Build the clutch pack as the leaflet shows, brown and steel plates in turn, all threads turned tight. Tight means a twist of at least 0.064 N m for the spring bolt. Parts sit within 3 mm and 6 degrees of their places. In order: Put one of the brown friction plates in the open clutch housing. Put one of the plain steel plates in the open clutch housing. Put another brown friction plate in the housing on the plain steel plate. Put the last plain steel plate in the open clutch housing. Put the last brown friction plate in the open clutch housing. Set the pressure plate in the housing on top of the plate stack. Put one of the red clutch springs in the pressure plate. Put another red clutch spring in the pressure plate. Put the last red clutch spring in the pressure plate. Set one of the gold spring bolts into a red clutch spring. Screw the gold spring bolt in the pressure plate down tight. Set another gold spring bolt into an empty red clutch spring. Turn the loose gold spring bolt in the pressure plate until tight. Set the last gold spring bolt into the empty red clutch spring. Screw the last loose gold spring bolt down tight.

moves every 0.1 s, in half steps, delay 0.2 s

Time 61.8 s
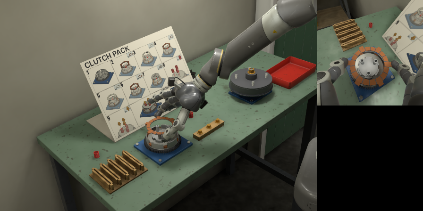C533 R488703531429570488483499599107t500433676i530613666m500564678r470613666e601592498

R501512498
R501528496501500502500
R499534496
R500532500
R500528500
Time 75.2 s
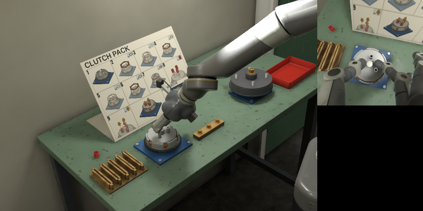C533 R488702529455581537564501577022t500477675i530610668m500523678r470609668e599591485

R500496500t500494501i500509493r500509493
R502474499500498500500r500506496
R511458511t500499500i500503497
R537462544498494499500t500503500r500502499
R560478573496490495500
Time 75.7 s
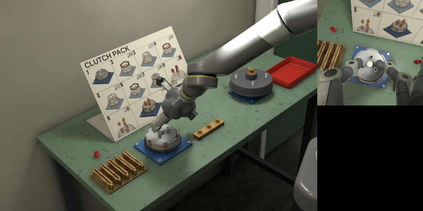C533 R489698530454581536563501578032t500469676i530623658m500525678r470624658e603591487

R572496586496488495500
R571508584497488497500t500502500r500501499
R565518577499488496500
R559522571498488494500
R553530564498490494500
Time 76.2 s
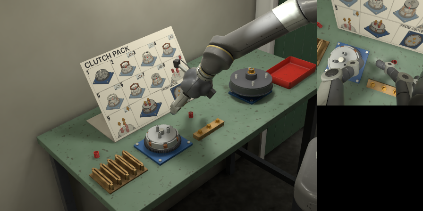C533 R506697551454584529555501584028t500473676i530624657m500525678r470623659e614589491

R549534557499490496500
R544536552499492496500
R535532542499494496500
R525528528499494498500
R513516515
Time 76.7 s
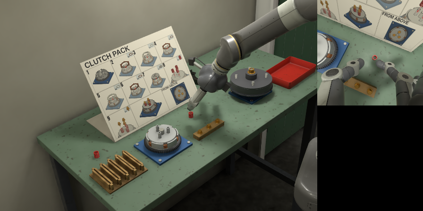C533 R519706566455586524548500588028t500473676i530624657m500525678r470623659e609590493

hold
hold
hold
R492518502
R483538505
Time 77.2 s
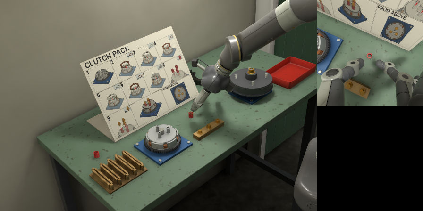C533 R521708568455586523546500589028t500473676i530624657m500525678r470623659e607590494

R477544508
R482538509
R486532508500500500500
R487526506
R490514503
